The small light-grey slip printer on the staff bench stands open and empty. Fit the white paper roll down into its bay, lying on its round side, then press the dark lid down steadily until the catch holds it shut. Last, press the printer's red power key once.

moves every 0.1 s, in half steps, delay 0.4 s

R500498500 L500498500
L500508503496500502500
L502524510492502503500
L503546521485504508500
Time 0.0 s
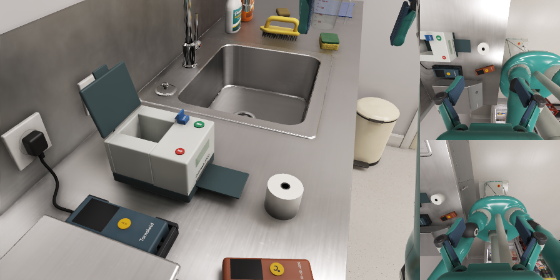C539 R616533332499600500593501463096e650510279 L539541347500600500593500463096e530512282

L503566530478504513500
L503582535473506516500
L504588538470506516500
L506588538470506516500
L506588538470506516500
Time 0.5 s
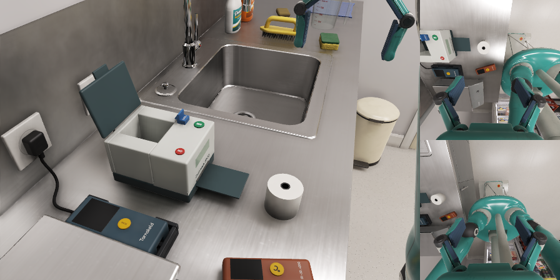C539 R616533332499600500593501463096e650510279 L539549350496600491592501461096e531512286

L503590535470508516500
L502590534471508514500
L500588527471506514500
L497588516470506516500
L493588502473506516500
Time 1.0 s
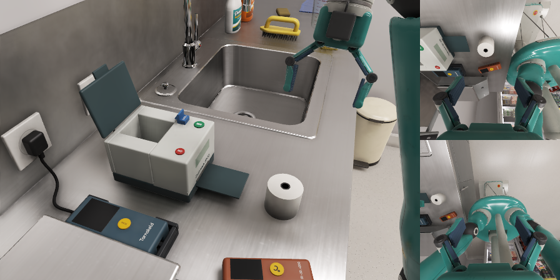C539 R616533332499600500593501463096e650510279 L540574361480591463589502455096e537512309

L488584492474506514500
L489566488479506511500
L492544488485504508500
L495524490492502503500
hold
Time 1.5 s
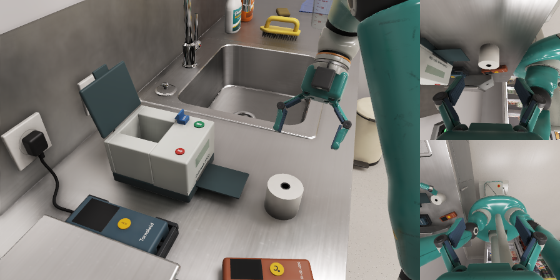C539 R616533332499600500593501463096e650510279 L539599365465573441586501449096e542522336

hold
L500496500501500501500
hold
L498500496500500500497
L492512485
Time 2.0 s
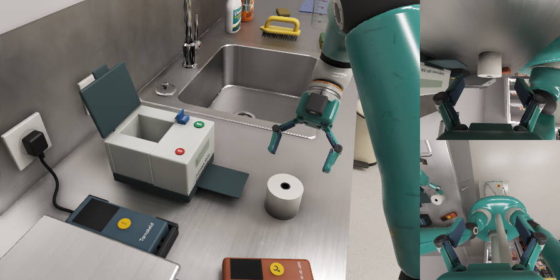C539 R616533332499600500593501463096e650510279 L538608363460564435585499447096e544529345

L481524473500500500492
L474536460
L470542455500502500491
L477534463
L484522475
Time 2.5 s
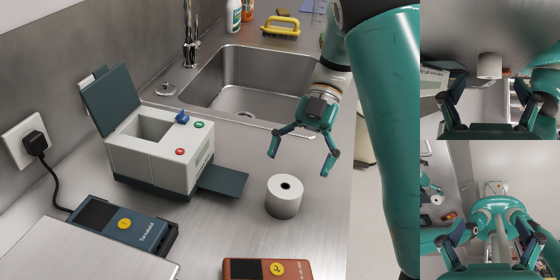C539 R616533332499600500593501463096e650510279 L537610361460564435585500447092e543529345

L494510486
hold
hold
L500496500500500500475
hold
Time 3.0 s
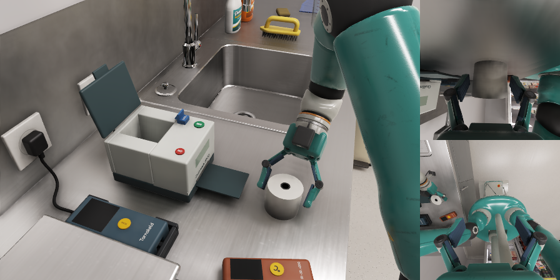C539 R616533332499600500593501463096e650510280 L531619352459564435585500447080e539529343

hold
hold
hold
hold
hold
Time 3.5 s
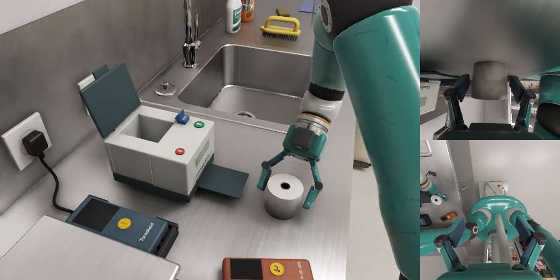C539 R616533332499600500593501463096e650510279 L531619352459564435585500447077e539529343

hold
hold
hold
hold
L499496499
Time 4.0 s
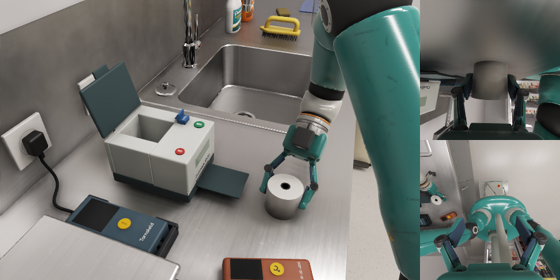C539 R616533332499600500593501463096e650510279 L531619352459564435585500447065e539529343

hold
hold
hold
L500490500507502495500
L500484500513504488500
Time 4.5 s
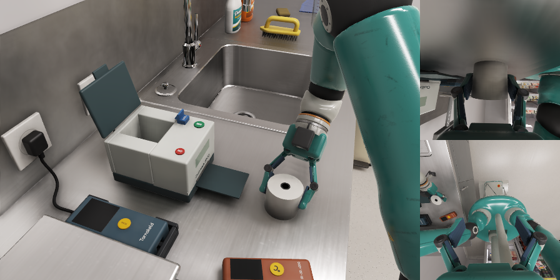C539 R616533332499600500593501463096e650510279 L531619352459564435585500447065e539529343

L500480497522504482500
L500480497526504477500
L500480500527506476500
L500482500527506476500
L499486499527506476500
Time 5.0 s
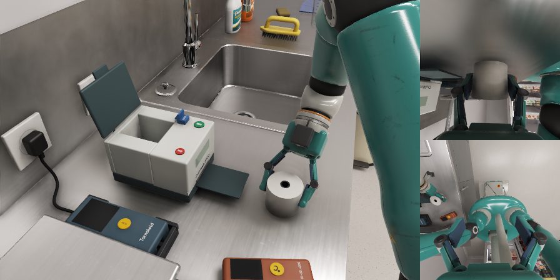C539 R616533332499600500593501463096e650510280 L531617352462571441583499445065e538526339

L499488499525506474500
L500488500525506474500
L500490500526506477500
L500492497526506477500
L500492497527506476500
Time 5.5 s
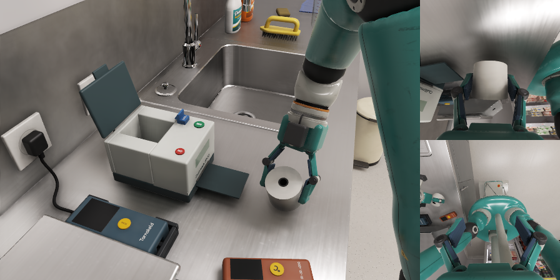C539 R616533332499600500593501463096e650510280 L530614352478591464580495440065e535516319

L499494499527506476500
L500496500527506476500
L500498500527508476500
L500500500527508476500
L500502497526506477500
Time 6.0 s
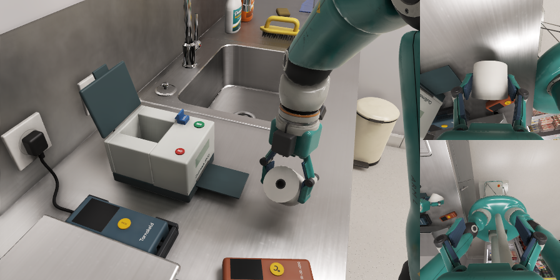C539 R616533332499600500593501463096e650510280 L530612351499599489574493433065e535511302

L499502499526506477500
L500504500527508476500
L500506500527508476500
L500510500527508476500
L500510500527508476500
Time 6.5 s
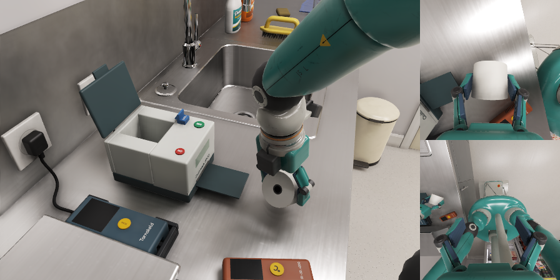C539 R616533332499600500593501463096e650510280 L530613351522597513569494428065e539509294

L500512500524506479500
L500512500522506482500
L500510500512504489500
L500508500504502496531
hold
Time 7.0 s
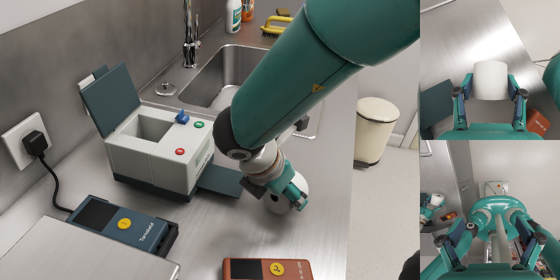C539 R616533332499600500593501463096e650510279 L530616351544583534563498422065e536510299

hold
hold
hold
hold
hold
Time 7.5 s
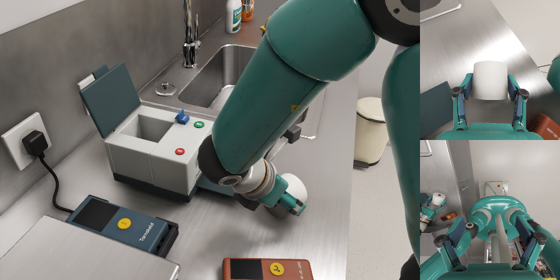C539 R616533332499600500593501463096e650510279 L530619351551577539561500421068e530513304

hold
hold
hold
L501490501493498507500
L501482501488496513500
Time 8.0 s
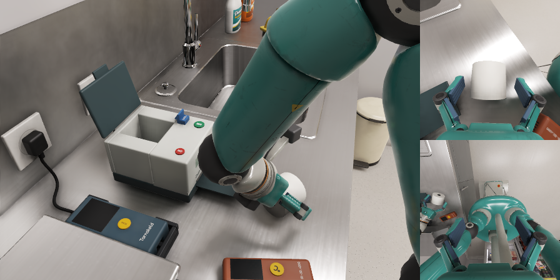C539 R616533332499600500593501463096e650510279 L530619351551577539561500421096e530513304

L503476500481492515500
L503472500476488518500
L503468503477488520500
L503468503477488520500
L501472501477486520500
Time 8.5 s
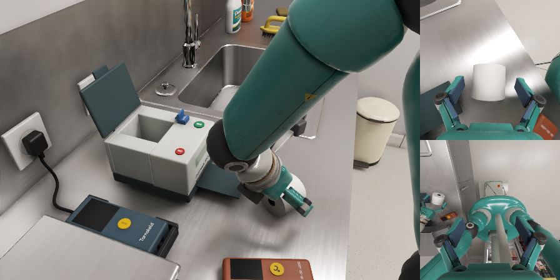C539 R616533332499600500593501463096e650510279 L530616351545582535563499422096e534511301

L500476500477484520500
L500482500479484521500
L499488499480482520500
L497494500484466512500
L497498500486446504500
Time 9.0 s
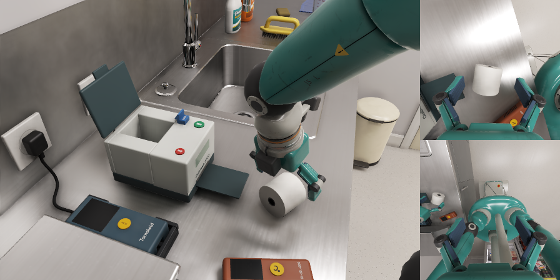C539 R616533332499600500593501463096e650510279 L531609352525595519572495431096e541508291

L499500499486428501500
L499498499487416499500
L500498497489408501500
L501498499490406502500
L500498500492414503500
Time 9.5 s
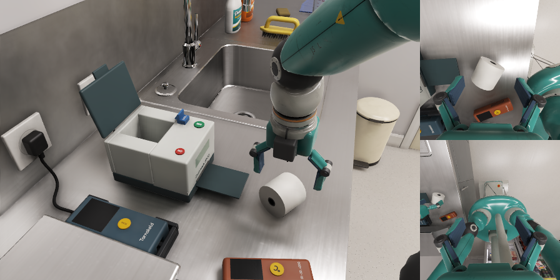C539 R616533332499600500593501463096e650510279 L531607352509599508592494461096e539509289

L499498499492426503500
L499498499493446505500
L500498500495464506500
L500498500497480503500
hold
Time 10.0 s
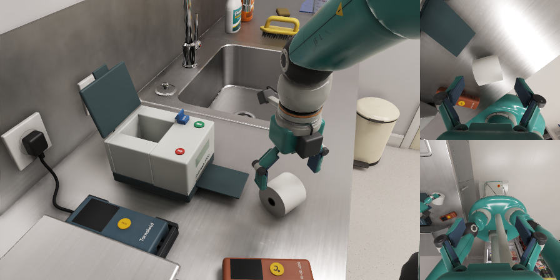C539 R616533332499600500593501463096e650510279 L531607352503600503591496541096e538509290

hold
L499502499500500500490
L497504500500500500482
L497506500
L497506500
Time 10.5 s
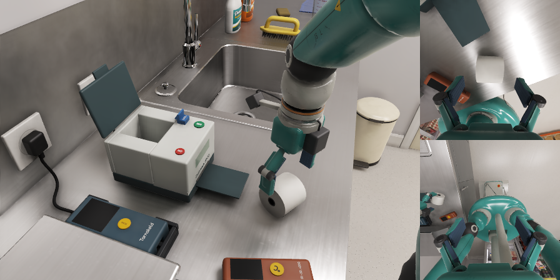C539 R616533332499600500593501463096e650510279 L531607352500600500579500562096e537509292

hold
hold
L500498500
L500498500500500500460
L500498500500500500466
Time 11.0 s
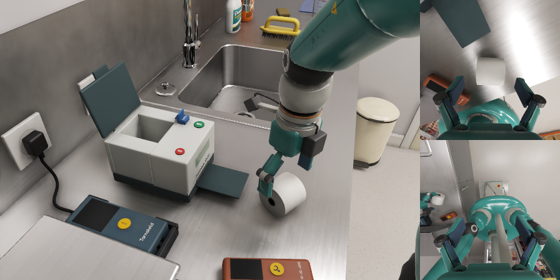C539 R616533332499600500593501463096e650510279 L530609352500600500579500562096e537510293

hold
hold
hold
hold
hold
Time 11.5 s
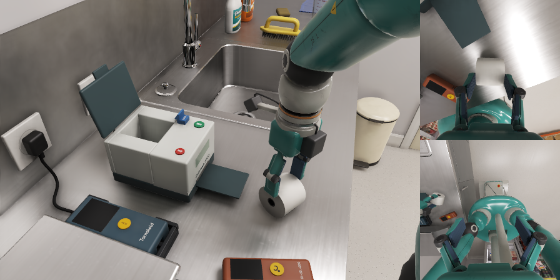C539 R616533332499600500593501463096e650510279 L530609352500600500579500562058e537510293

L496482502500498500500
L489462503500494500500
L477440511500488500500
L464424516500484500500
L450422523500484500500
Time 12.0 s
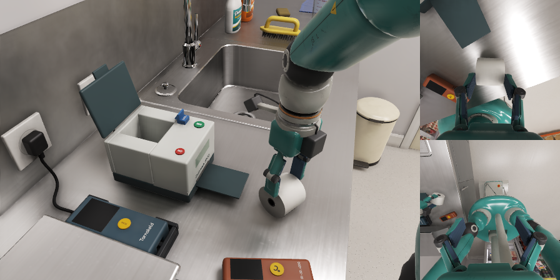C539 R616533332499600500593501463096e650510279 L530609352500600500579500562058e537510293

L438426528500482500500
L431432530500482500500
L430436531500482500500
L425442533499482501500
L418452535500482503500
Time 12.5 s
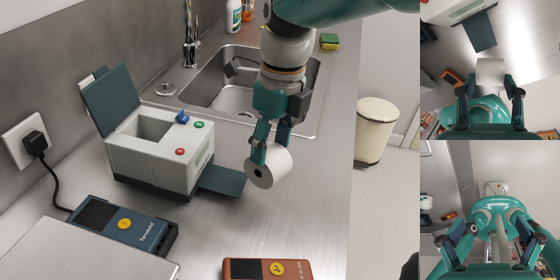C539 R616533332499600500593501463096e650510279 L520591356500600500570500571058e538509290

L413466538501482501500
L410478541501480501500
L410488541501482501500
L409494539500482503500
L413498538500482503500
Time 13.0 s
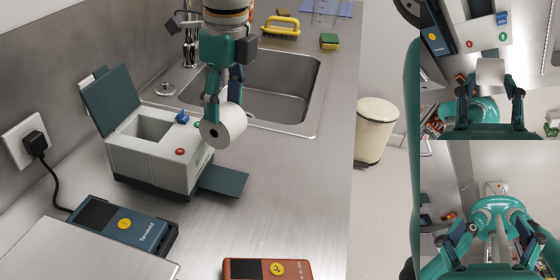C539 R616533332499600500593501463096e650510279 L499576365500600500557500582058e535511301

L420502536501484501500
L441504528501490501500
L461502516501494501500
L481496507501496501500
hold
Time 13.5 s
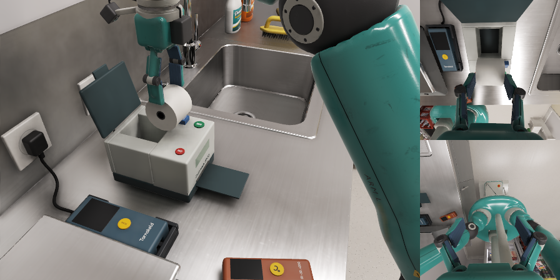C539 R616533332499600500593501463096e650510279 L475574376500600500541500591058e522522320

hold
hold
hold
L493510502
L483526504
L483544504
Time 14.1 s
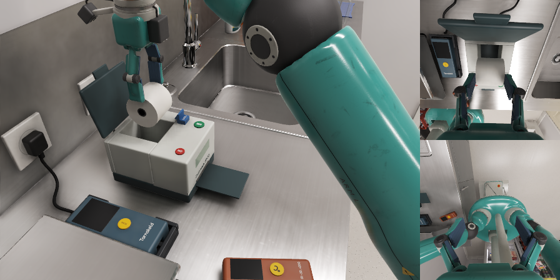C539 R616533332499600500593501463096e650510279 L467575379500600500537500593058e515531327

L487556502499500501500
L493558499
L499554499
L501542499
L501530499
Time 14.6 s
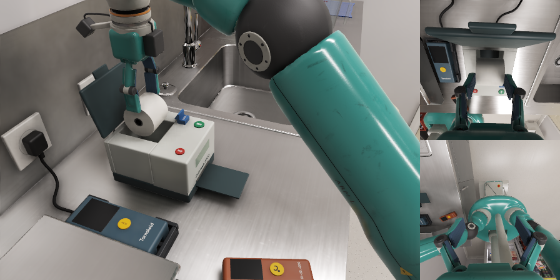C539 R616533332499600500593501463096e650510279 L464583380500600500537500593058e514532328

L499516499
L499506499500500500510
hold
hold
hold
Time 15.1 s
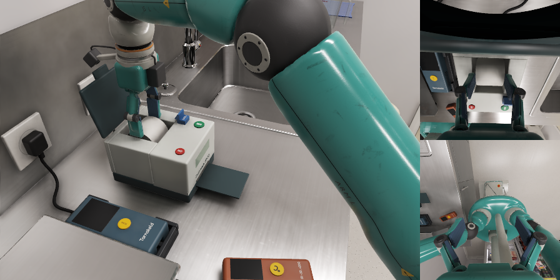C539 R616533332499600500593501463096e650510279 L464596380499600500537501593058e513532328

hold
hold
hold
L499480501503500505500
L496458502505500512480
L489432503508500521500
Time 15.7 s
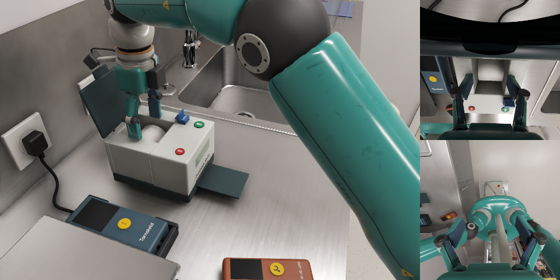C539 R616533332499600500593501463096e650510279 L464596380499600500537501593068e513533328

L481418507511500526460
L475410510512500529460
L470408513513500530460
L465410515513502530460
L460420515513500530471
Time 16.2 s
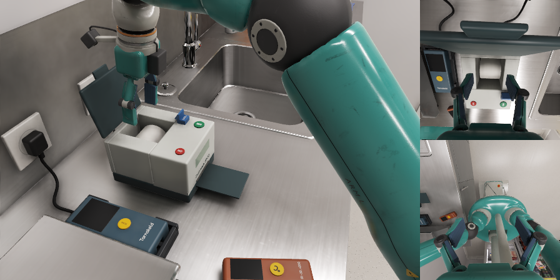C539 R616533332499600500593501463096e650510279 L462586381488599504537500593062e516529325

L443446522510500525500
L429474528507500519500
L435508528505500512500
L452528521
L469532510502500504500
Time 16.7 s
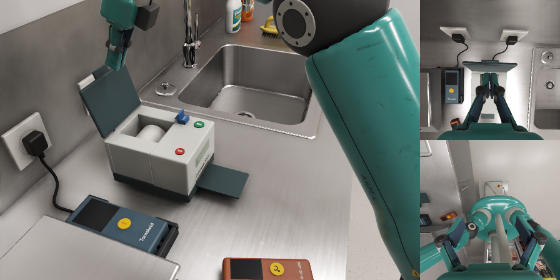C539 R616533332499600500593501463096e650510279 L453563385461591516537500593000e521523321

L482530505500500503500
L492518503
hold
hold
hold
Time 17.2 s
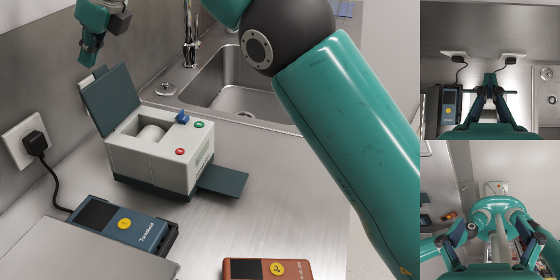C539 R616533332499600500593501463096e650510279 L439567390454587518537500593000e515532329

hold
L515500492500500497500
L533500484498500493500
L550496477495500488500
L562498475492500482500
L571506472490500478500
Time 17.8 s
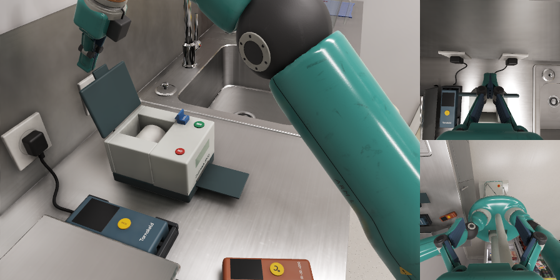C539 R616533332499600500593501463096e650510279 L439569390454587518538501593000e514533329

L576512469489500474500
L573524469487500470500
L566538471487500467500
L555554477487500467500
L544562480487500467500
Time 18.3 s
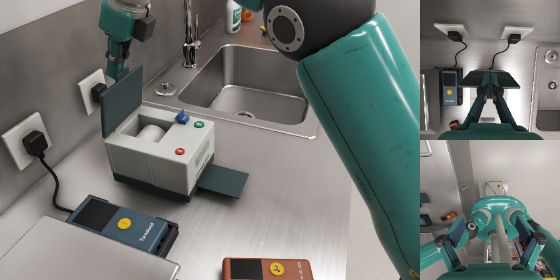C539 R616533332499600500593500463096e650510279 L455570384467594513538501593000e519525323

L530562487490500475500
L515554492495498488500
L507540495
L501528499500500497500
L500524500
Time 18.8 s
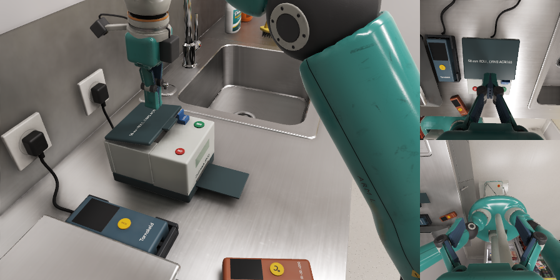C539 R616533332499600500593501463096e650510279 L470584378496600501538500593000e520524322

L499522501
L500510500
hold
hold
L501494496
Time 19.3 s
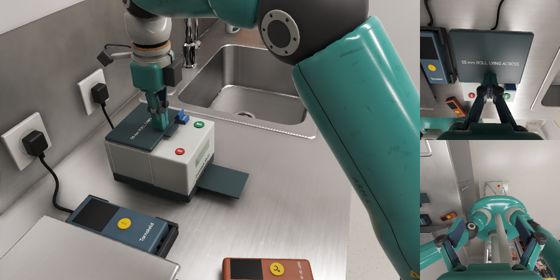C539 R616533332499600500593501463096e650510279 L472593377500600500537500593000e518526323

L508480485
L523470462
L537472437
L541490430
L536508438
